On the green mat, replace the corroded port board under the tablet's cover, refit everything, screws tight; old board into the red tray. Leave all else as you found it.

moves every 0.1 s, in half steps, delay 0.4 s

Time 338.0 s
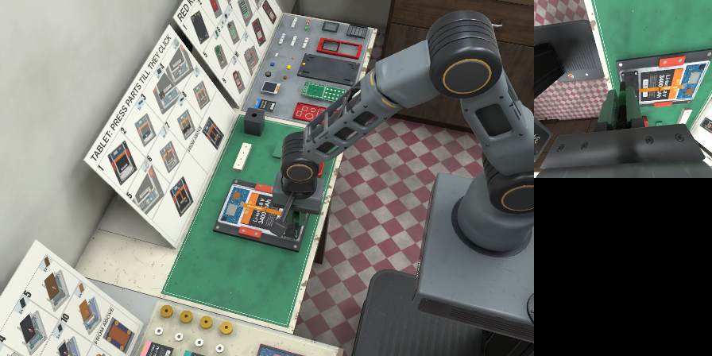C553 R516760419500600500403500524013e573646415

hold
hold
R500504500500548500500
R498504500500596500500
R498504500500618500500
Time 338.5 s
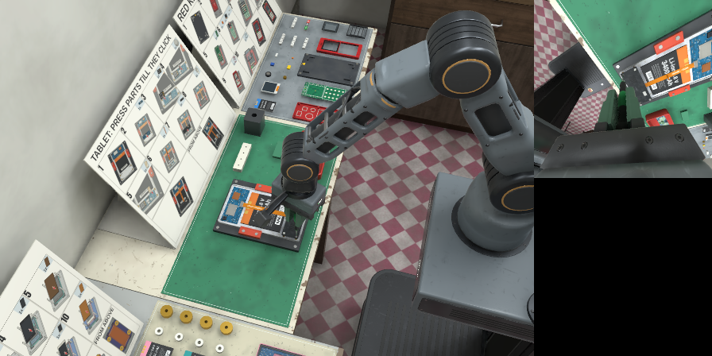C553 R516760419500600499418500557013e573646415

R498504500500620500500
R500504500500622500500
R500504502500622500500
R500504502500620500500
R500504500500620500500
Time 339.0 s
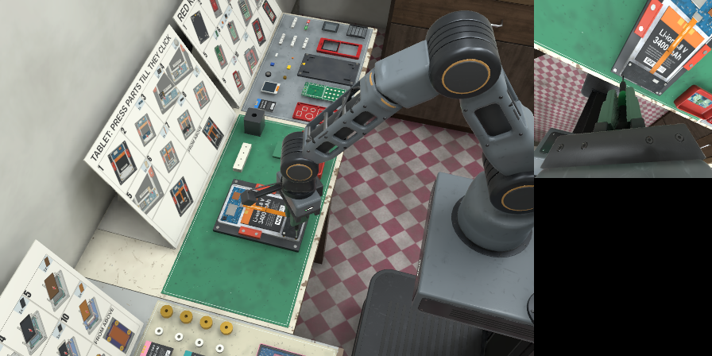C553 R516760419500600500481500598013e572647415

R500504500500620500500
R500504500500620500500
R502504500498620500500
R502504500499622502500
R502504500500622500500
